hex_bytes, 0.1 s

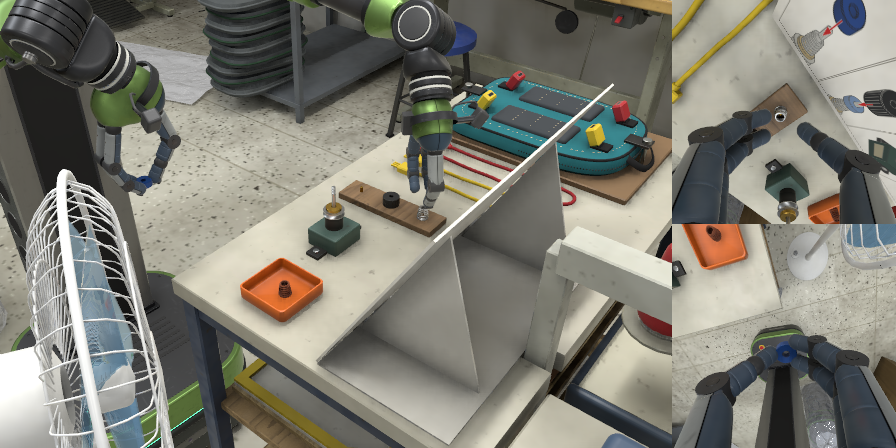R -257 484 767, 0 100 0, -77 0 -64, 11, tips 0 -14 145, 12 13 146, -12 13 146. L 130 581 875, 0 100 0, 14 0 -99, 26, tips 0 22 146, 12 -21 146, -12 -21 147. Base. Camera 647, -1 59 81, 100 1 0

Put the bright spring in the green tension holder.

800800800800800800FFF8008008008008008008008008007FB7FD842800800800D6C8007D97F380081A7FA80081A7FA800800800
